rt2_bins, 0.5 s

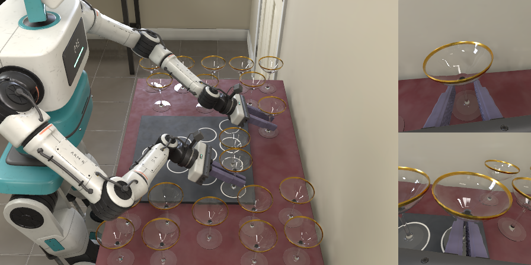R 595 -67 51, 88 -7 -47, -8 -100 0, 7. L 721 229 43, 88 8 -47, 9 -100 0, 40. Base. Camera 488 -993 1041, -2 76 -65, 100 2 0

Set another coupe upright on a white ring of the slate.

0 128 128 125 128 128 128 255 136 129 124 128 128 128 175 128 128 128
